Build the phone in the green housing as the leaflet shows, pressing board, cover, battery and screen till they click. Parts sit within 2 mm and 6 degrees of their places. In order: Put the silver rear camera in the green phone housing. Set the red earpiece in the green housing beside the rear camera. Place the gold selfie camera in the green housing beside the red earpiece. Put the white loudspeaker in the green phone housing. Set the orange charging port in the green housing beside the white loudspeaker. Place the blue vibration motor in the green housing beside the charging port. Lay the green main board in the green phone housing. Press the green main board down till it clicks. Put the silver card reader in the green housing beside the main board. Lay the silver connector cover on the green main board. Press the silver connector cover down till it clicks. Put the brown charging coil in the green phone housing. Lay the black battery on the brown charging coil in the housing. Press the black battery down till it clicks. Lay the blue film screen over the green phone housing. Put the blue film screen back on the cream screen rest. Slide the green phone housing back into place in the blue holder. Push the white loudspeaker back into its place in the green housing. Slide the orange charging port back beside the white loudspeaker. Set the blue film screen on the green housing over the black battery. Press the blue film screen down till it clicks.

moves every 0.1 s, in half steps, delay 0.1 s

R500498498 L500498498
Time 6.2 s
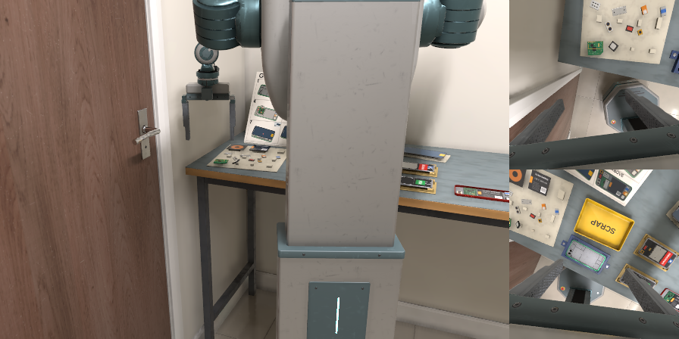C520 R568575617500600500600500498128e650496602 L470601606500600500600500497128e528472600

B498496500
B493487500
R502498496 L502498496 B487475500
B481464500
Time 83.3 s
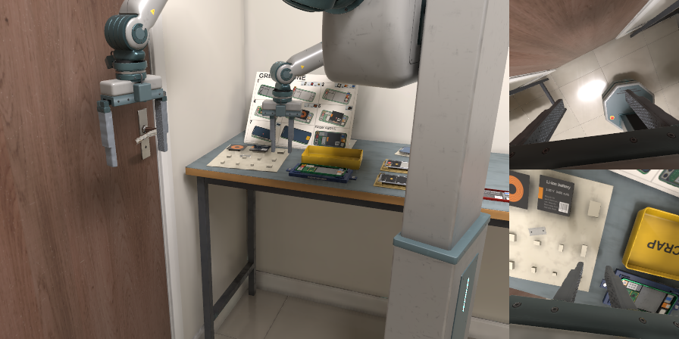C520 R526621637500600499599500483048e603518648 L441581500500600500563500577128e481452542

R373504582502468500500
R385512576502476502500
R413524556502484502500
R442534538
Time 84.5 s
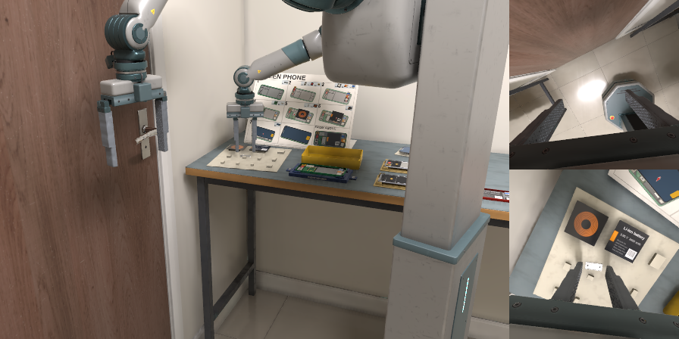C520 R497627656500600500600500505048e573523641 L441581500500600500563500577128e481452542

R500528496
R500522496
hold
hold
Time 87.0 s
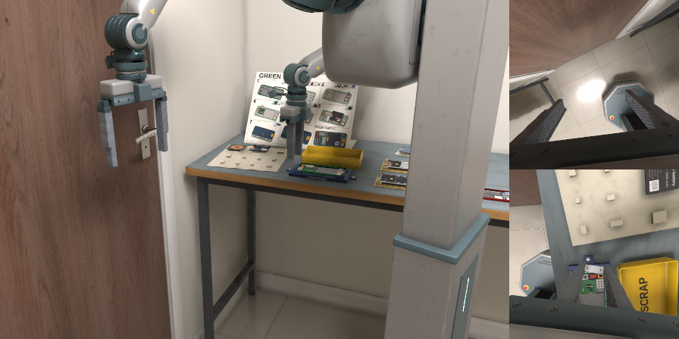C520 R541621620499600500552500585039e609515649 L441581500500600500563500577128e481452542

R564534442
R538530465500488500500
hold
R505506492500498500500
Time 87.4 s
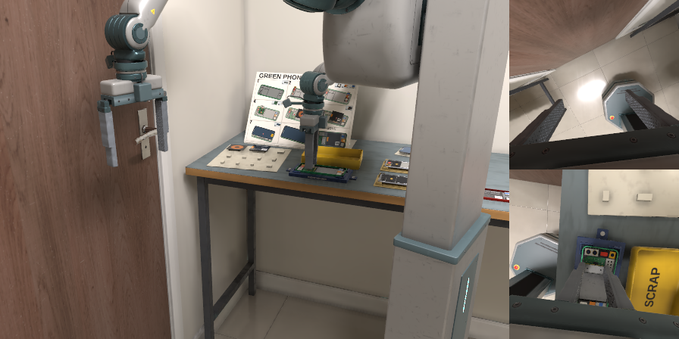C520 R552626611500600500538500593039e616517648 L441581500500600500563500577128e481452542

hold
hold
hold
R500500498
R500502498
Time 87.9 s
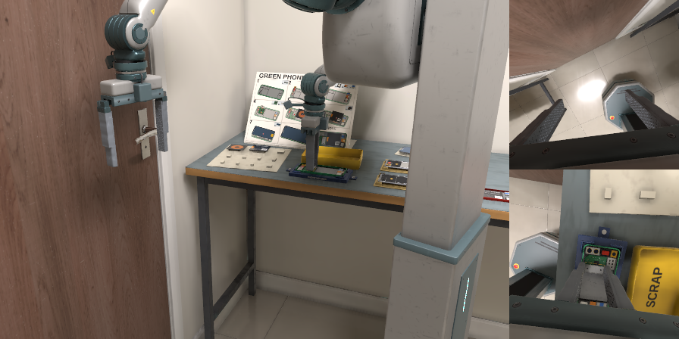C520 R552627610500600500537500593039e616518648 L441581500500600500563500577128e481452542

hold
hold
hold
R502498498502500500510
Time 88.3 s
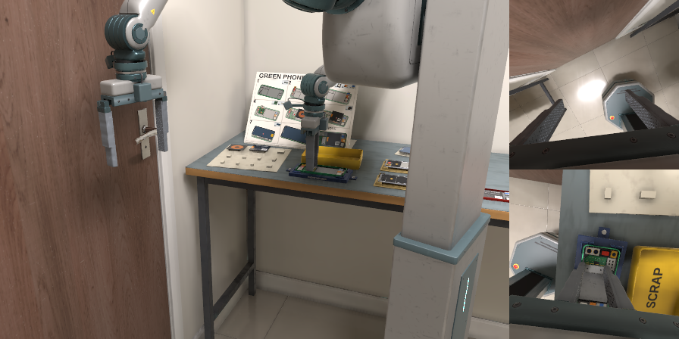C520 R552627611500600500537500593039e616518648 L441581500500600500563500577128e481452542

R502498498502500500508
hold
R500498496500500500500
hold
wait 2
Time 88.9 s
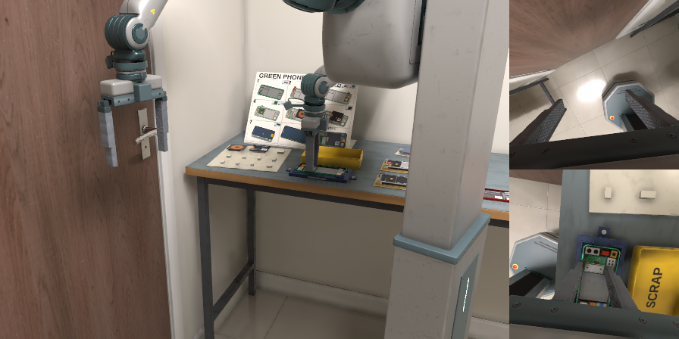C520 R552627610500600500537500593047e616518648 L441581500500600500563500577128e481452542

R500496498
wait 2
R502496498500500500460
R500496498500500500460
R500496498500500500460
R500498498500500500486
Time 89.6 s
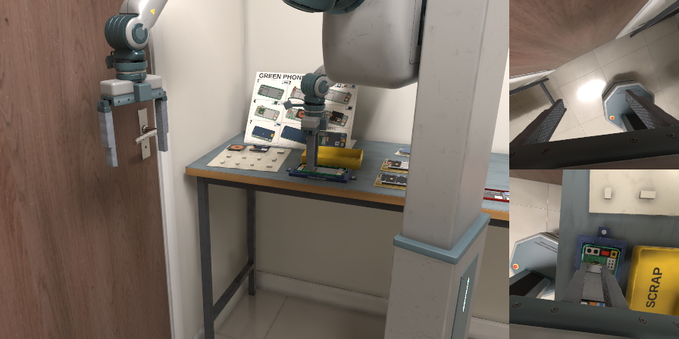C520 R552627611500600500537500593029e616518648 L441581500500600500563500577128e481452542

hold
R500502498
R500504496
R500504496
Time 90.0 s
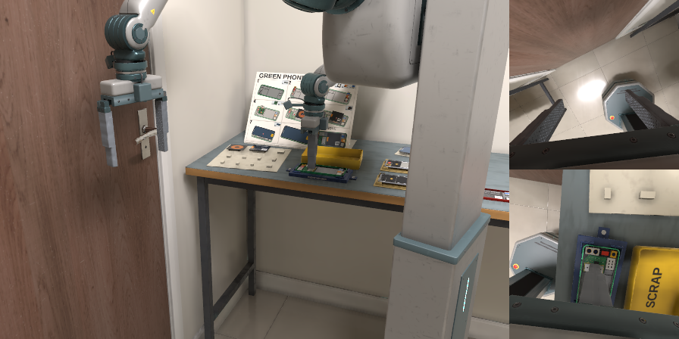C520 R552627611500600500537500593000e616518648 L441581500500600500563500577128e481452542

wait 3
R502508498
R502514498
R502520498
R502526498
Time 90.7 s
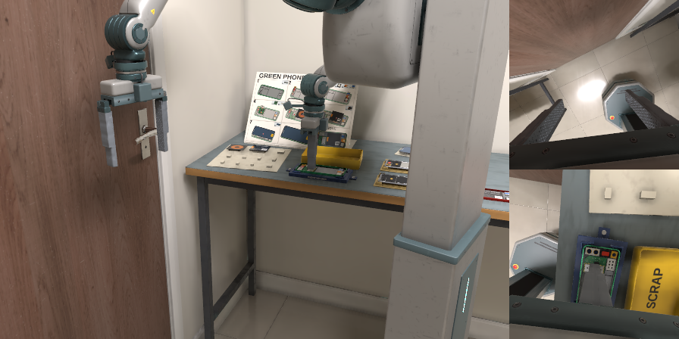C520 R552628611500600500537500593000e616518648 L441581500500600500563500577128e481452542

hold
hold
hold
R500500498e494494502
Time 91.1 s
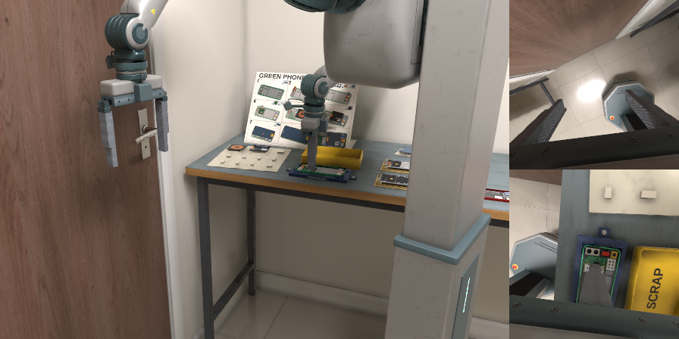C520 R552628611500600500537500593000e616519648 L441581499500600500563500577128e481452542

R496476502500502500540
R481462517500508500540
R463452541500518500540
R434458568500538500540
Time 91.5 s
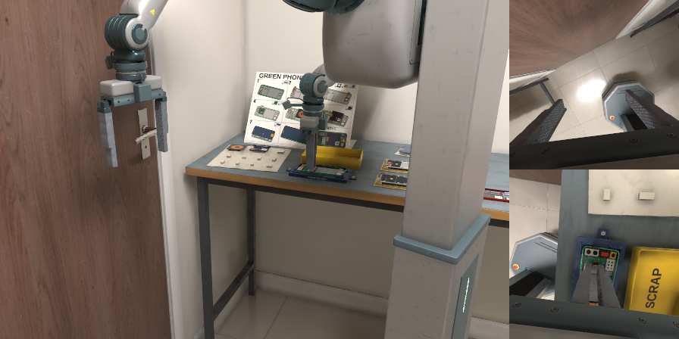C520 R551626612500600500538500592028e615517648 L441581500500600500563500577128e481452542

R410472596500558500536
R391484613500574500500
R384490624500584500500
R380494626502588500500e412508498
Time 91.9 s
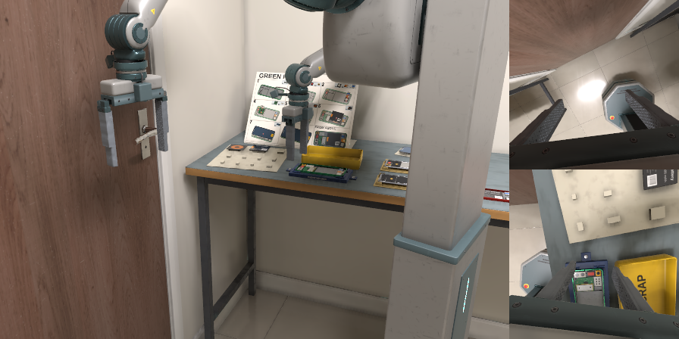C520 R541621622500600500557500582076e610514649 L441581499500600500563500577128e481452542

R380494626502590500500e403510494
R380496624502592502500e395514489
R382496624502592502500
R384496624502590502500
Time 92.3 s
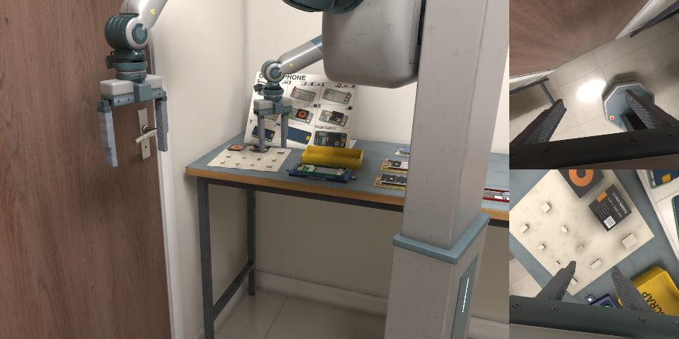C520 R519621645501600499592500540076e595516648 L441581500500600500563500577128e481452542

R388496620502586500500
R399500607502572500500
R412502592504558500500
R427508577504542502500
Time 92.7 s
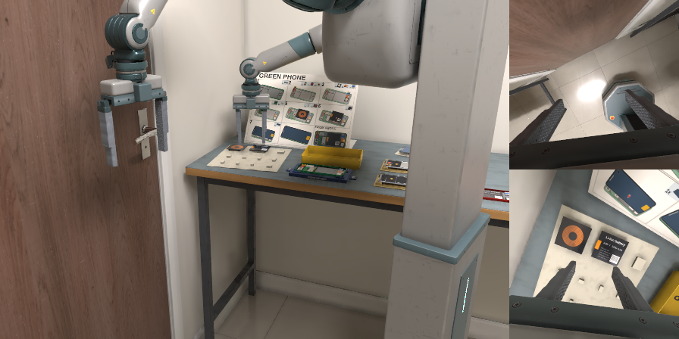C520 R503621663501600498600499498076e576519644 L441581500500600500563500577128e481452542

R444520560504528502500
R461526543504516502500
R479524523
hold
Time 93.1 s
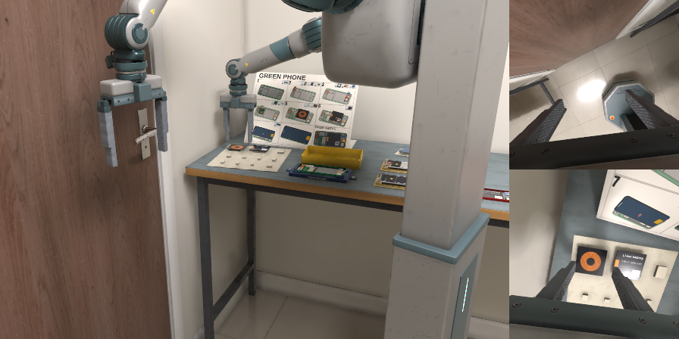C520 R490623675500600498597500475076e557523634 L441581500500600500563500577128e481452542

hold
R504498498502500500500
R504496496
hold
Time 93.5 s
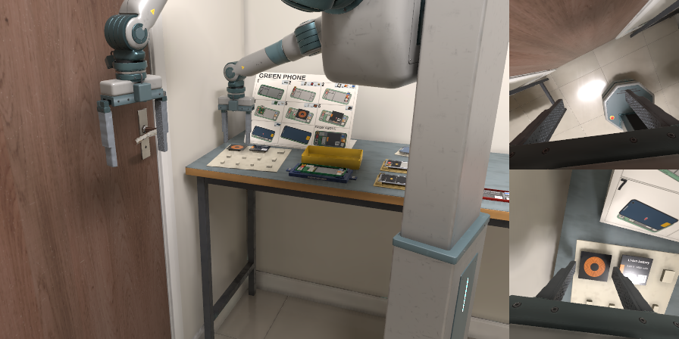C520 R489626678500600500596500473076e553525631 L441581500500600500563500577128e481452542

R502506494
R504520494
R503526492500498500500
R504522494
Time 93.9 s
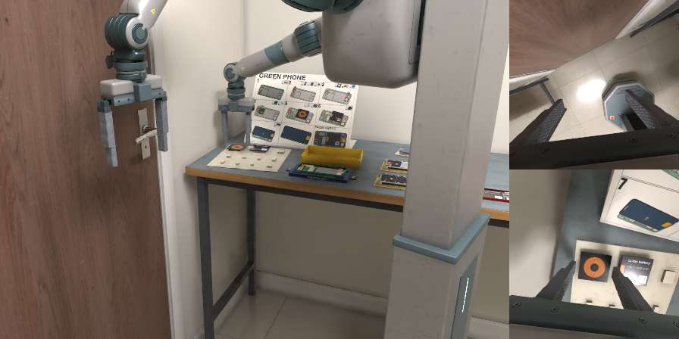C520 R489627678500600500596500473076e552526630 L441581500500600500563500577128e481452542

hold
hold
hold
R506496494
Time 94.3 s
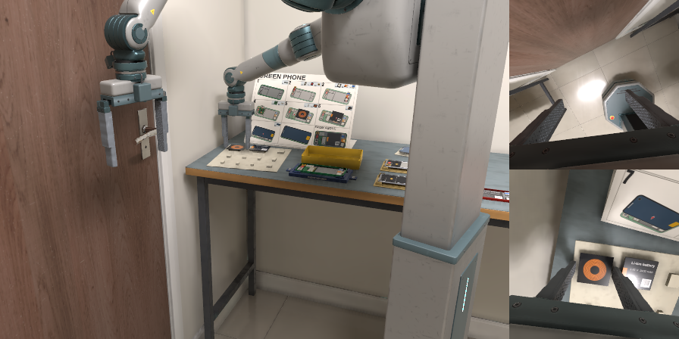C520 R488630678500600499596500473076e548528627 L441581500500600500563500577128e481452542

R506496494502500500488
hold
hold
hold
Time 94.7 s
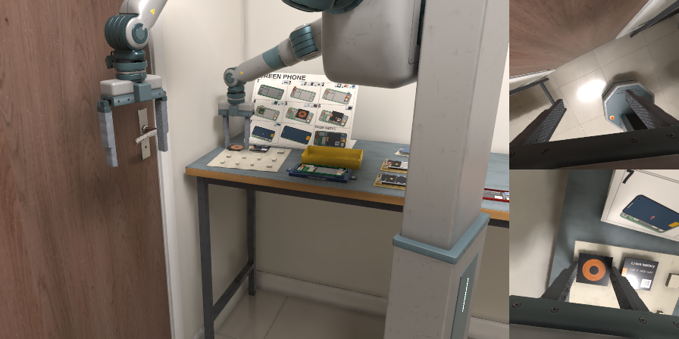C520 R489630678500600500596500473067e549528627 L441581500500600500563500577128e481452542

hold
hold
hold
R507478490
R515460483
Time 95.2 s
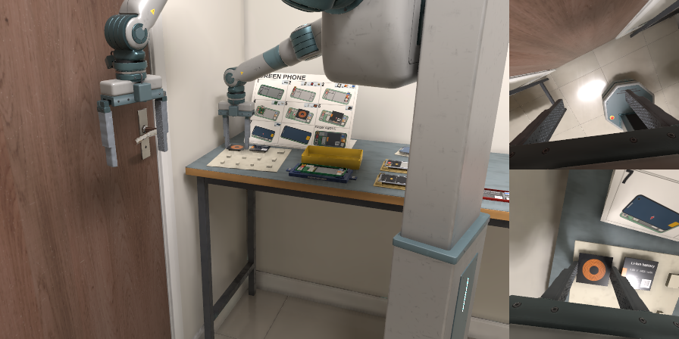C520 R489630678500600500596500473067e549528627 L441581500500600500563500577128e481452542

R528450472
R545454457498502500500
R557460446
R570470431498504500500
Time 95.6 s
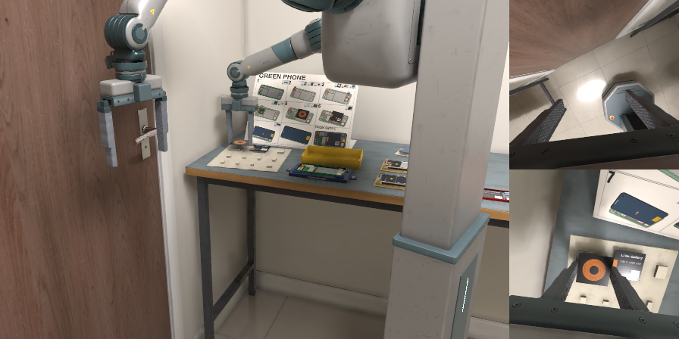C520 R493624674500600501596500473067e562523637 L441581500500600500563500577128e481452542

R587478414
R604488399498504500500
R619492386498506500500
R628496377
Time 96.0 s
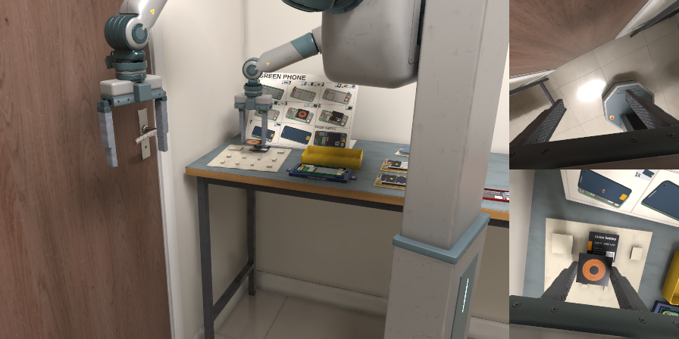C520 R507621661500600501596501471067e581519645 L441581500500600500563500577128e481452542

R634498373498506498500
R636498371498506498500e613488509
R634498371498508498500
R634498369
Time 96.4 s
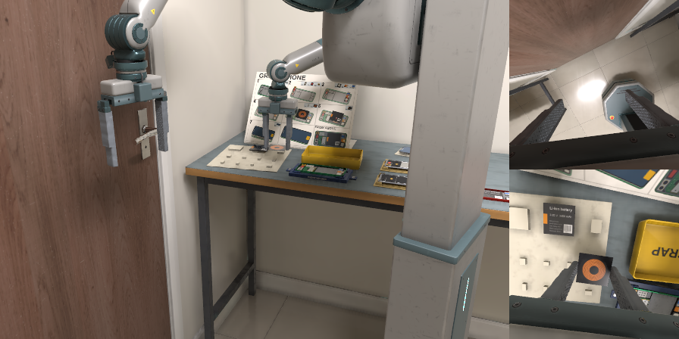C520 R528621642500600501595501468067e602517649 L441581500500600500563500577128e481452542

R634498369498506498500
R632500373498506500500
R625506382498506500500
R611516393e567508486
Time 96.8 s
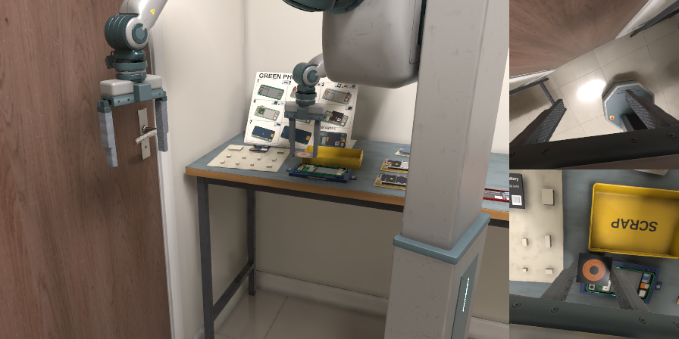C520 R549621622500600501594501465067e619516648 L441581500500600500563500577128e481452542

R585528416498504498500
R558536442
R532528466
R515516483
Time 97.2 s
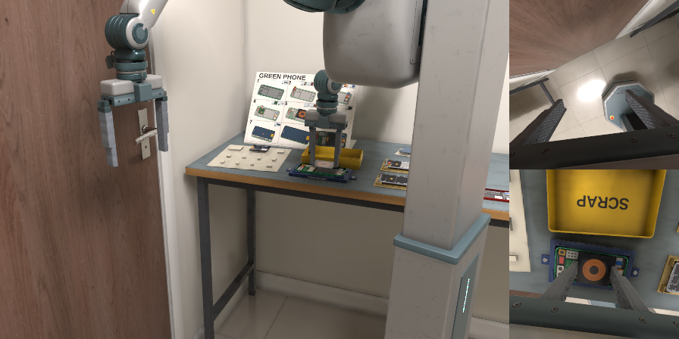C520 R563625610500600500593500463067e628518646 L441581500500600500563500577128e481452542

hold
hold
hold
hold
R500502498
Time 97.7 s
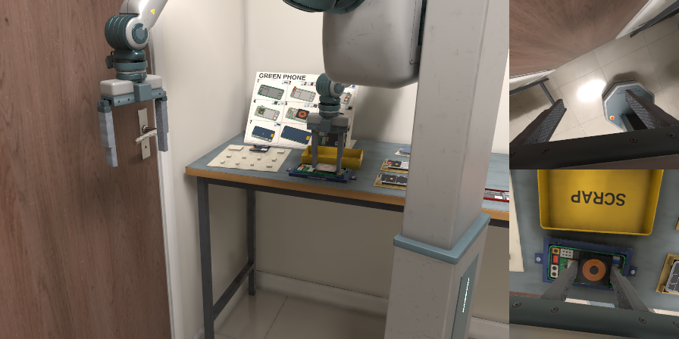C520 R564627609500600500593500463067e629519645 L441581500500600500563500577128e481452542

R500504498
hold
hold
hold
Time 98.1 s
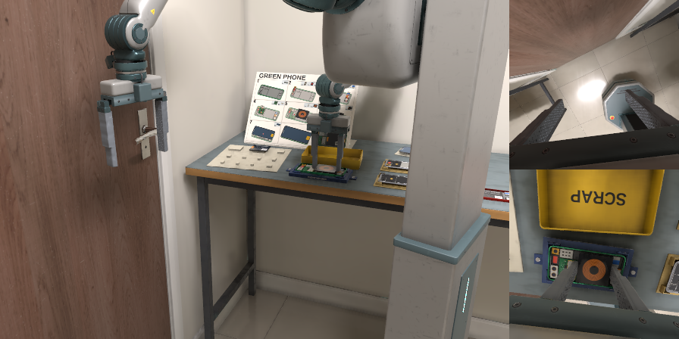C520 R564628609500600500593500463067e629520645 L441581500500600500563500577128e481452542

hold
R500498498500500502510
R500498498500500502507
hold
hold
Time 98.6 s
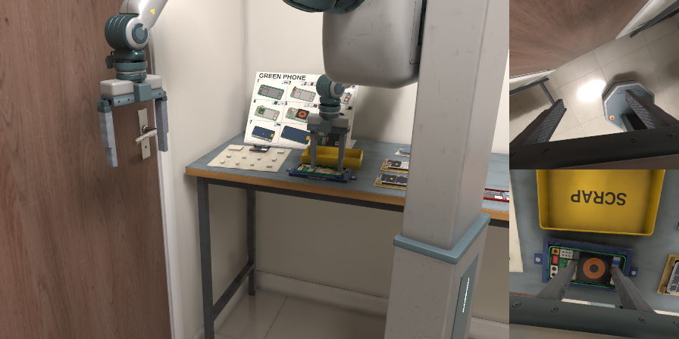C520 R564628609500600500593500463074e629520645 L441581500500600500563500577128e481452542

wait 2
R496480504502502500500
R487462515502506500500
R463456543500520500500
R440462570500538500500
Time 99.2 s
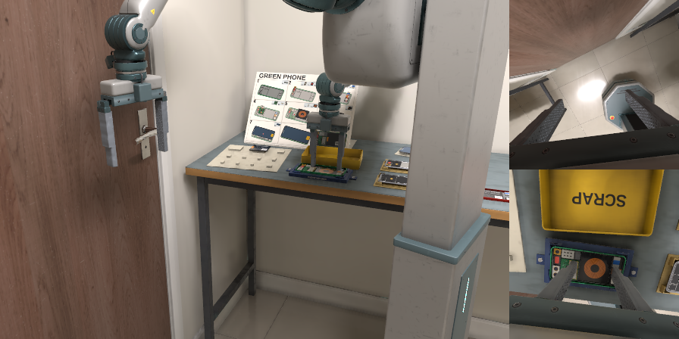C520 R563626610499600500592501462074e629519645 L441581500500600500563500577128e481452542

R418474600500560498500
R403484617500578500500e441496512
R394490625500592500500
R392494627500598500500
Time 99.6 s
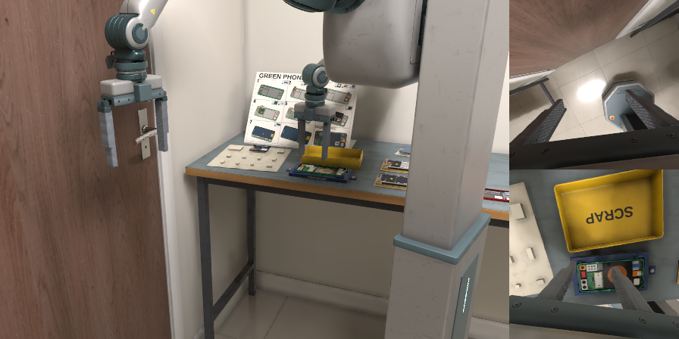C520 R552621623500600500578500438074e624517647 L441581500500600500563500577128e481452542

R392496629500600500500
R392496629502600500500
R392496629502600500500
R394496627502598502500
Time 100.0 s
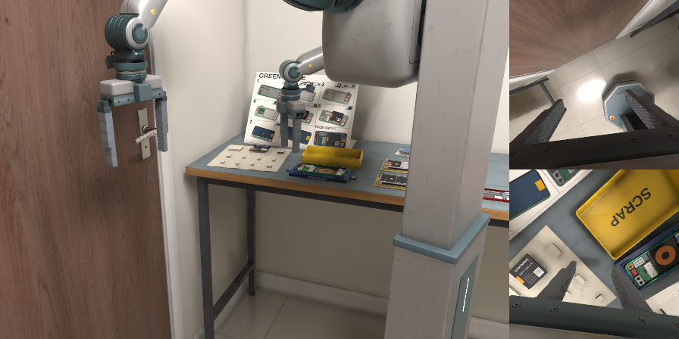C520 R534621644501600499534499406074e612519648 L441581500500600500563500577128e481452542

R398498621502586502500e385518491
R407502612504570502500
R427514587504548500500
R450524561504528500500
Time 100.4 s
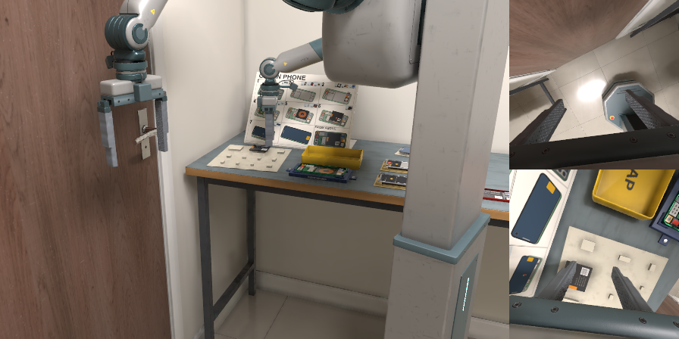C520 R517621664500600498485498401074e595522647 L441581500500600500563500577128e481452542

R474522532
hold
R498504504
hold
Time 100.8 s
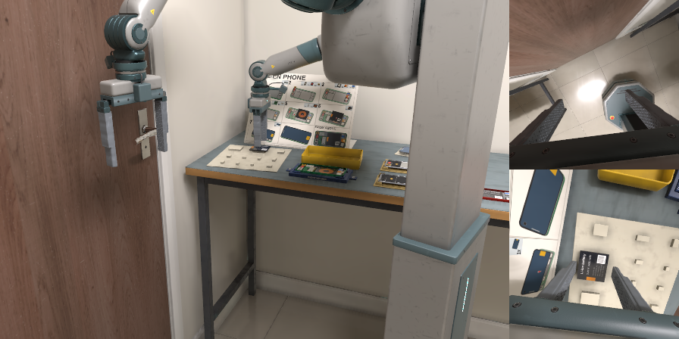C520 R511624672500600499473499404074e585524644 L441581500500600500563500577128e481452542

hold
hold
R498512498
R498524498
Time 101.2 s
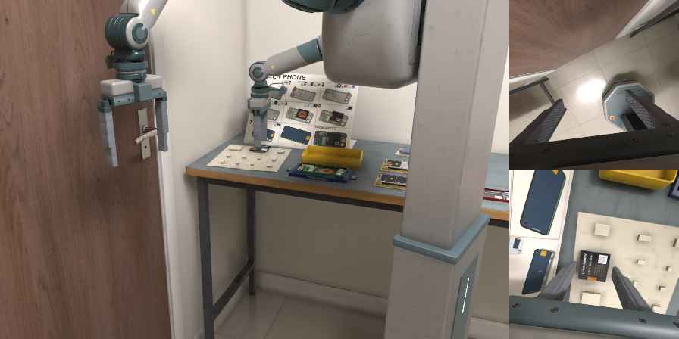C520 R511625673500600500473500404074e585525644 L441581500500600500563500577128e481452542

R500526498
R500520498
R500510496
hold
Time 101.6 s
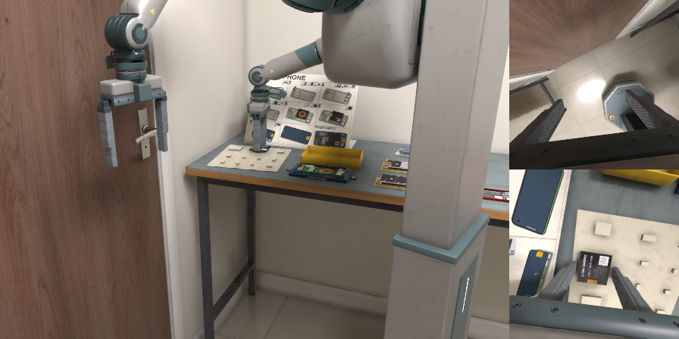C520 R510629673500600500473500404074e583527643 L441581500500600500563500577128e481452542

hold
R502498498500500500487
hold
hold
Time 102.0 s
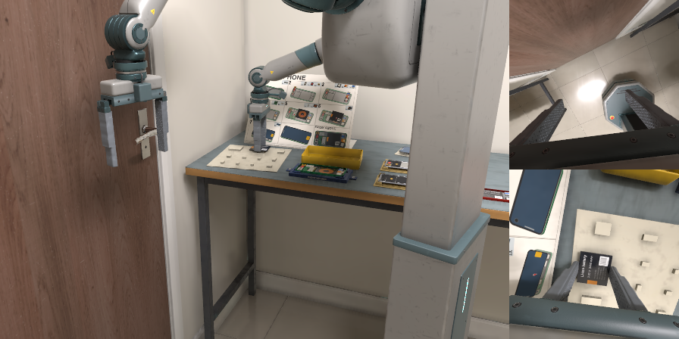C520 R510629673500600500473500404064e583527643 L441581500500600500563500577128e481452542

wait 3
R505478490
R515458479
R535448454
R561450424500502500500
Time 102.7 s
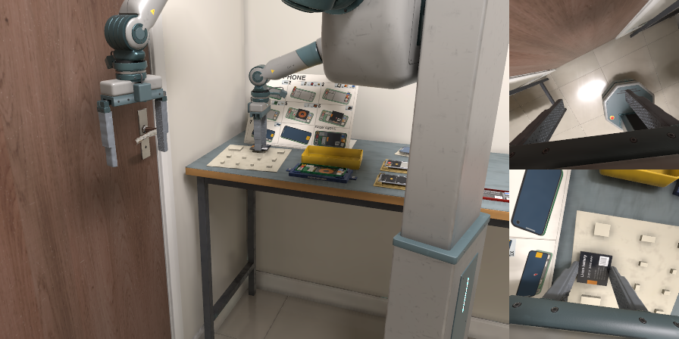C520 R511627672500600500473500404064e585526644 L441581500500600500563500577128e481452542

R583466394500504500500
R598478375500506500500
R607490365498508500500
R611494360498508500500
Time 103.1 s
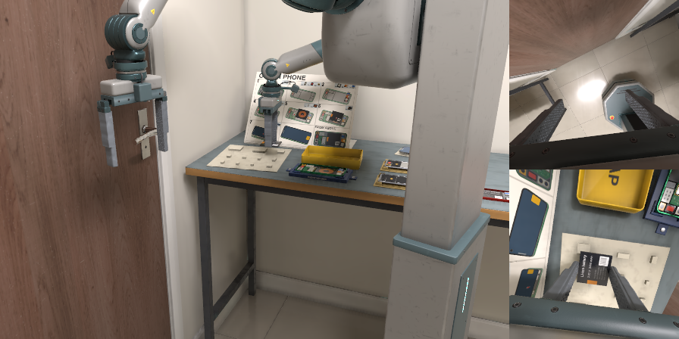C520 R522621658500600501472501404064e601522647 L441581500500600500563500577128e481452542

R613496358498508500500e596490496
R613498358498508498500
R613498358498508498500
R609500361498508498500
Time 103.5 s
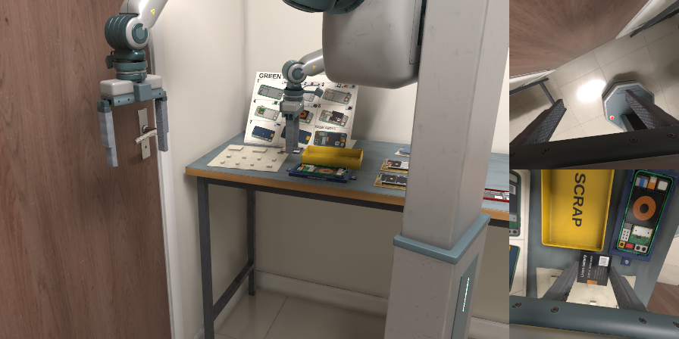C520 R538621640499600501468501405064e618520647 L441581500500600500563500577128e481452542

R604506369498508500500
R593512382
R572526407498504500500
R550534435e515516489
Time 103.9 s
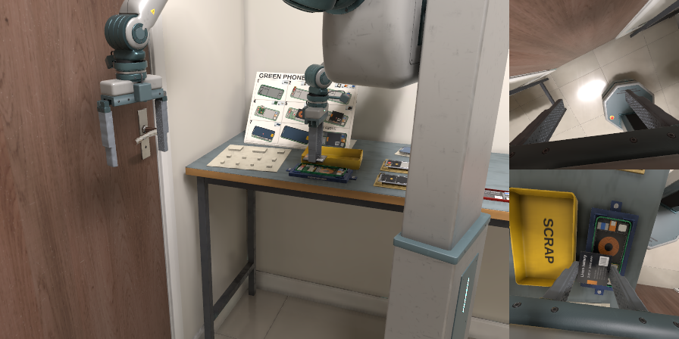C520 R557622617500600501464501407064e630521644 L441581500500600500563500577128e481452542

R528530462e504512494
hold
hold
hold
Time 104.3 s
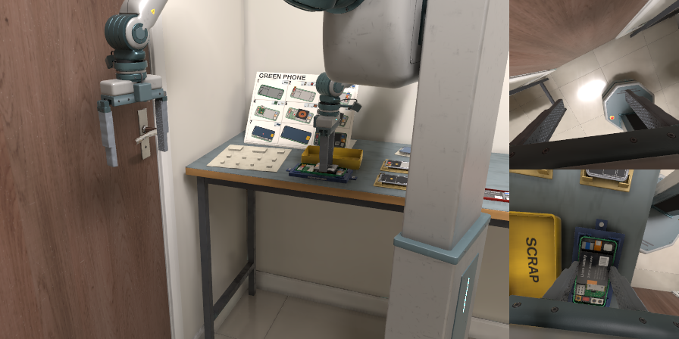C520 R564627609500600500463500407064e633523643 L441581500500600500563500577128e480452542

hold
R502500498
R502502498
hold
hold
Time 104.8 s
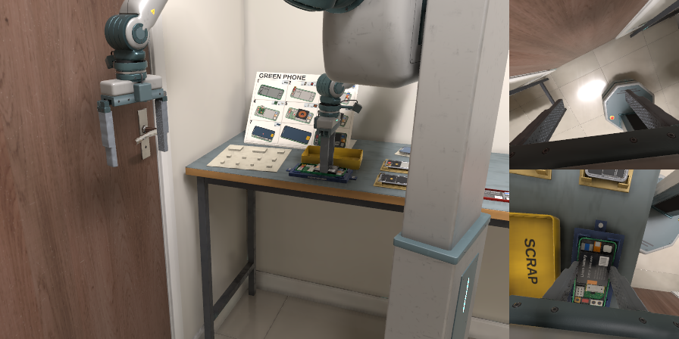C520 R564627608500600500463500407064e633524643 L441581500500600500563500577128e480452542

hold
hold
R500498498500500500510
R500498498500500500507
hold
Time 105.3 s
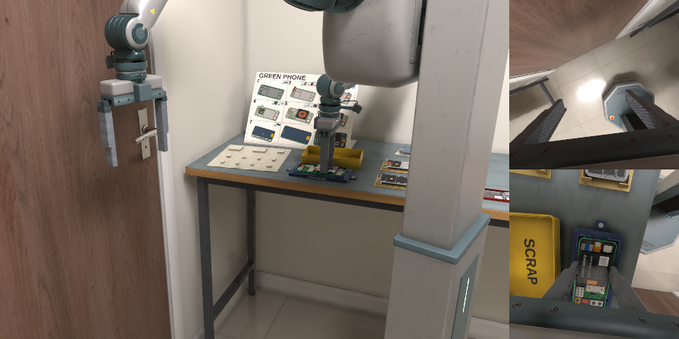C520 R564627608500600500463500407074e633524642 L441581500500600500563500577128e481452542

hold
hold
hold
R500496496500500500476
R500496496500500500460
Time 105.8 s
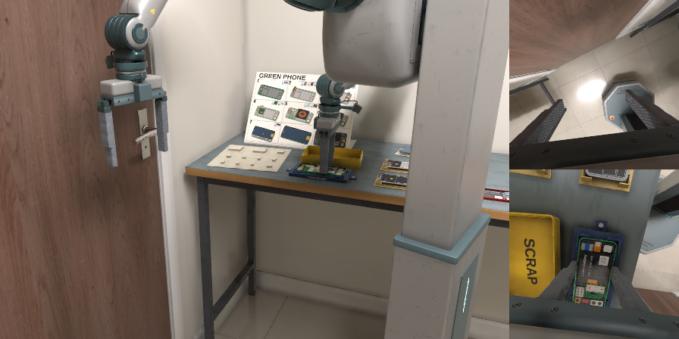C520 R564627608500600500463500407057e633524643 L441581500500600500563500577128e481452542

R500496496500500500460
R500496498500500500469
hold
R502498498
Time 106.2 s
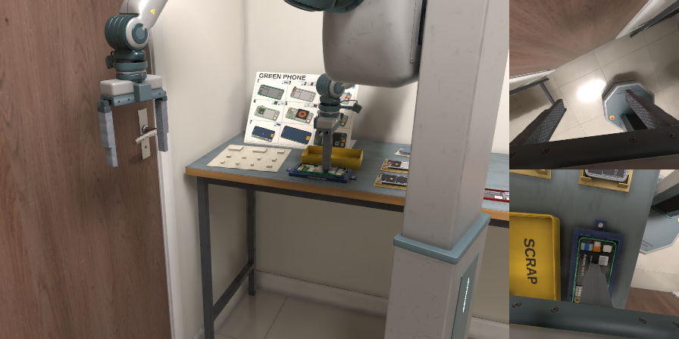C520 R564627608500600500463500407000e633524643 L441581500500600500563500577128e481452542

R502502498
R502506496
hold
hold
hold
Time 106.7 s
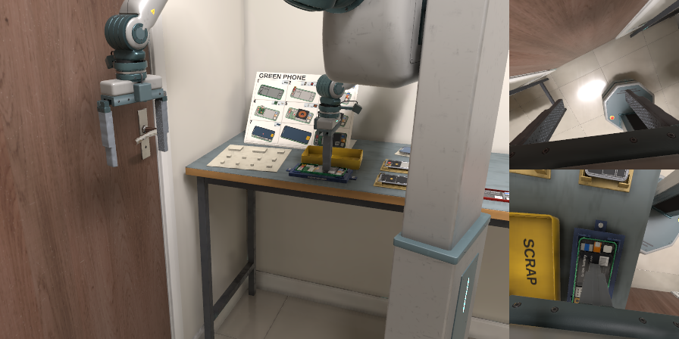C520 R564628608500600500463500407000e633524642 L441581500500600500563500577128e481452542

R500508498
R500514498
R500520498
R500524498
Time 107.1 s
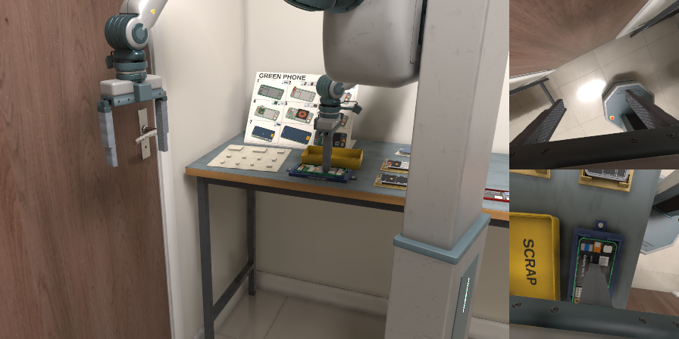C520 R564628608500600500463500407000e633524642 L441581500500600500563500577128e480452542

hold
R500526498500500500500
hold
hold
hold
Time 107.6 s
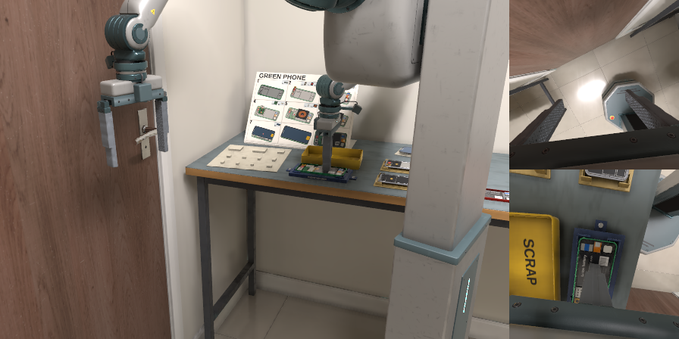C520 R564628608500600500463500407000e632524642 L441581499500600500563500577128e481452542

R500504500500500500510
R498484506500500500540
R495470520500500500540
R488456537500500502540
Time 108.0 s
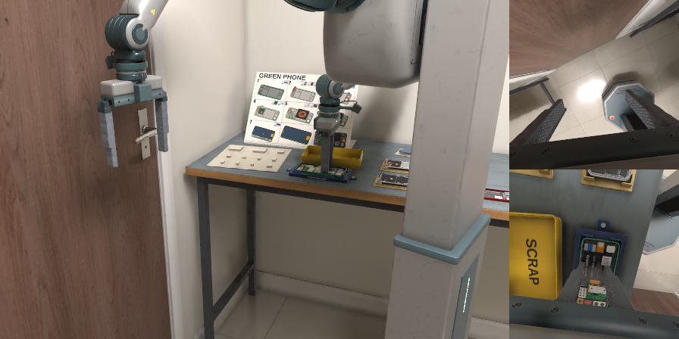C520 R564628609500600499463499407048e633524642 L441581500500600500563500577128e481452542

R486436567504500502536
R489428571
R488426569
R488432565500500500500
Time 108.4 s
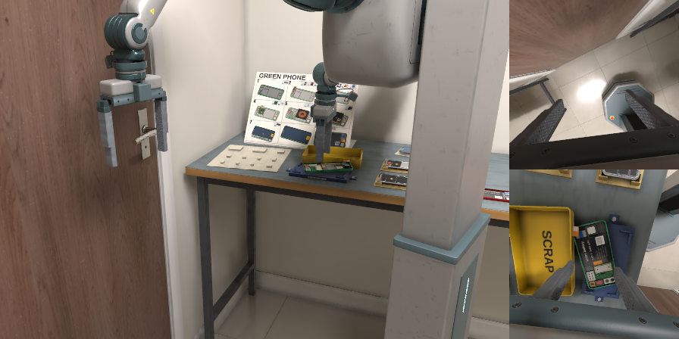C520 R562618619500600500463500407084e635518644 L441581500500600500563500577128e481452542

R486448565
R486466565
R489482549
hold
